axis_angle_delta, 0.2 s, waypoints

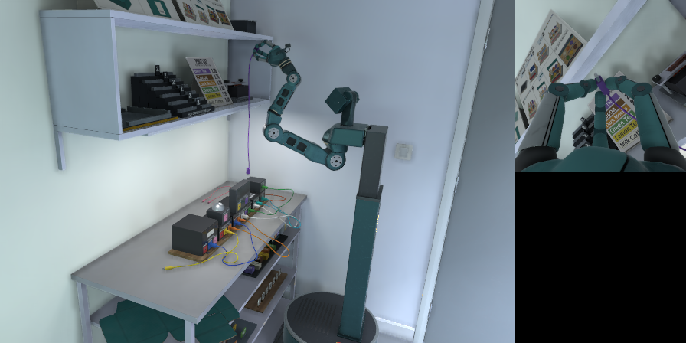R 484 72 1699, 95 -20 25, 22 -19 -96, 14, tips 0 -13 151, 15 9 152, -13 7 151. Base. Camera -207 1836 1671, 34 -89 -30, -93 -36 4

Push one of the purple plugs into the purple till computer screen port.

position: 0.0 0.0 0.0; gripper: 0.0; thumb: 0.0 0.2 -0.1; index: -0.8 -0.6 -0.4; middle: 0.5 -0.1 -0.3
base: 0.0 0.0 0.0
